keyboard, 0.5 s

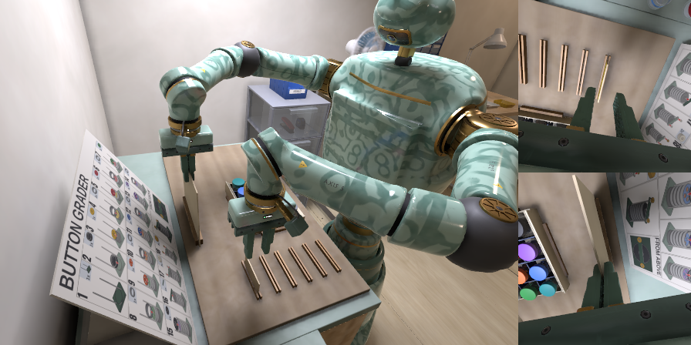R -137 390 555, 0 100 0, -92 0 -39, 2. L 33 422 368, 0 100 0, -92 0 -39, 26. Base. Camera 552, 5 55 83, 100 -9 0

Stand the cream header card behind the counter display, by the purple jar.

R> d36 r44 w16 k1 z2
